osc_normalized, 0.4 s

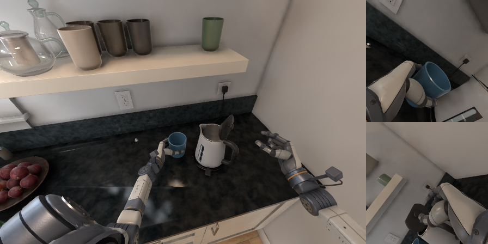R 574 -16 309, 16 98 8, 99 -16 3, 26, tips 15 18 124, 15 75 125, 6 44 74, -10 40 66, -22 39 59. L 528 324 112, 84 -50 -23, -52 -86 -3, 84, tips 15 0 125, 21 -102 125, 3 -96 125, -13 -98 122, -27 -95 107. Camera 112 44 708, 65 39 -66, 51 -86 0

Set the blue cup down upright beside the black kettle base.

[0.000, 0.000, 0.000, 0.000, 0.000, 0.000, 0.45, 0.000, 0.000, 0.000, 0.000, 0.000, 0.000, 0.000, 0.000, 0.000, 0.000, 0.000, 0.000, 0.000, 0.000, 0.000, -0.010, 0.012, -0.183, -0.046, -0.008, -0.022, -0.42, 0.000, 0.000, 0.000, 0.000, 0.000, 0.000, 0.000, 0.000, 0.000, 0.000, 0.000, 0.000, 0.000, 0.000, 0.000]
